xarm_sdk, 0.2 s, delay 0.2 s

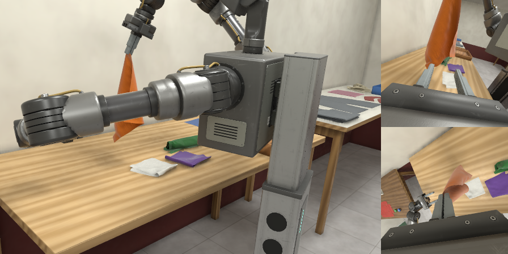R 517 -1 1235, 28 24 -93, -37 -87 -34, 2. L 521 202 1001, -12 -99 -7, -99 12 0, 50. Base. Camera -280 1061 1346, 42 -86 -28, -89 -46 7
right.set_servo_cartesian([516.7, -0.7, 1235.4, -160.2, -9.1, -26.2])
right.set_gripper_position(14)
left.set_servo_cartesian([520.9, 202.4, 1000.6, -179.6, -86.0, -97.2])
left.set_gripper_position(384)
base.move(0.0, 0.0, 0.0)

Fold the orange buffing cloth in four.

right.set_servo_cartesian([516.7, -0.7, 1235.5, -160.2, -9.1, -26.2])
right.set_gripper_position(0)
left.set_servo_cartesian([519.8, 192.6, 1000.4, -179.8, -86.1, -99.5])
